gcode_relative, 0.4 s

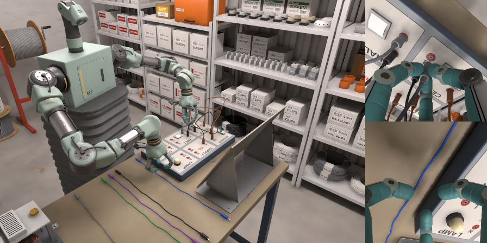R 465 -47 49, 4 13 -99, 28 95 14, 36, tips 0 -26 133, 22 13 133, -23 13 133. L 427 315 86, 18 -16 -97, -75 61 -24, 7, tips 0 11 145, 11 -6 146, -9 -5 146. Base. Camera 1012 -833 841, -41 76 -50, 88 47 -1

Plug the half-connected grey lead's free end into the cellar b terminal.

T1 G91 G1 X0.0 Y0.0 Z0.0 A0.0 B0.0 C0.0 S36.0
T2 G91 G1 X1.2 Y0.5 Z-9.7 A-0.5 B-0.1 C0.0 S7.7
